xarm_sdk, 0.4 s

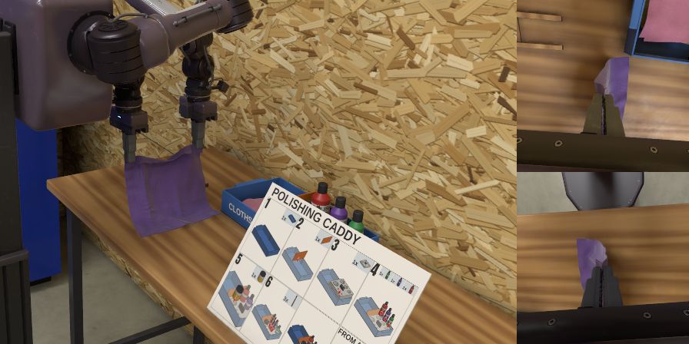R 263 30 186, 0 -8 -100, 4 100 -8, 2. L 468 22 186, -1 -7 -100, -4 -100 7, 2. Base. Camera -593 -1331 846, 64 67 -39, 74 -66 8
right.set_servo_cartesian([262.8, 30.0, 186.4, -175.6, 0.0, 177.9])
right.set_gripper_position(19)
left.set_servo_cartesian([467.5, 21.9, 186.4, 175.8, 0.2, -2.2])
left.set_gripper_position(18)
base.move(0.0, 0.0, 0.0)

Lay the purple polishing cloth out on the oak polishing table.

right.set_servo_cartesian([262.8, 56.1, 169.3, -177.0, -0.1, 177.9])
right.set_gripper_position(10)
left.set_servo_cartesian([468.7, 48.5, 168.7, 176.7, 0.0, -2.3])
left.set_gripper_position(5)
base.move(-0.1, 0.0, 0.0)
